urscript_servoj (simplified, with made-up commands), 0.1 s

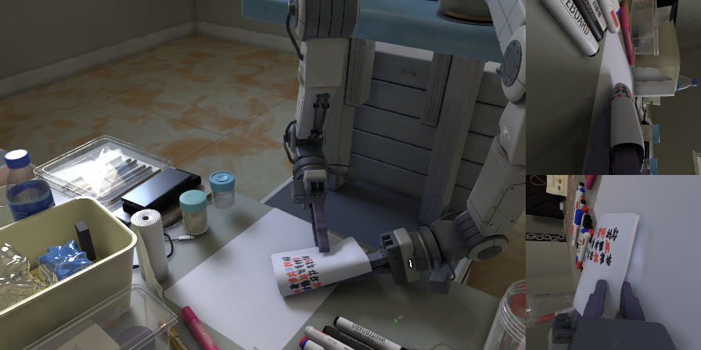R joints -40 95 114 0 -95 90, 615 96 27, 70 58 -41, -31 -26 -91, 18. L joints 28 98 100 107 77 70, 665 135 22, 62 -73 -30, 17 -25 95, 2. Torso joints 494. Camera 1172 375 561, -69 -50 -53, -59 81 0
right: servoj([-0.6996, 1.6589, 1.9854, 0.0033, -1.6518, 1.5733])
right: rq_move(198)
left: servoj([0.4949, 1.7053, 1.7416, 1.8608, 1.3400, 1.2302])
left: rq_move(249)
set_torso([0.494])

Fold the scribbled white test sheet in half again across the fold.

right: servoj([-0.6989, 1.6795, 1.9612, 0.0027, -1.6517, 1.5735])
left: servoj([0.4934, 1.7075, 1.7446, 1.8700, 1.3365, 1.2078])
left: rq_move(255)
